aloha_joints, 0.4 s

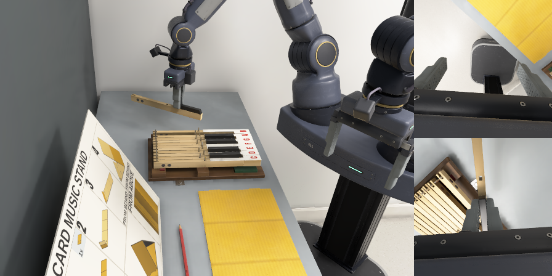R joints 21 21 -20 108 -13 40 38, 353 -449 901, 0 0 -100, -92 -40 0, 10. L joints -26 20 -9 99 -17 68 24, 428 145 1057, 0 0 -100, 0 -100 0, 110. Torso joints 531. Base. Camera 1021 337 1444, -60 -59 -54, -73 68 7
[-0.446, 0.341, -0.161, 1.737, -0.301, 1.186, 0.422, 1.00, 0.359, 0.369, -0.346, 1.881, -0.232, 0.698, 0.656, 0.09, 0.531, 0.000, 0.000, 0.000]

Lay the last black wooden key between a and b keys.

[-0.446, 0.342, -0.161, 1.737, -0.301, 1.185, 0.421, 1.00, 0.237, 0.288, -0.320, 2.104, -0.375, 0.611, 0.624, 0.00, 0.531, 0.000, 0.000, 0.000]
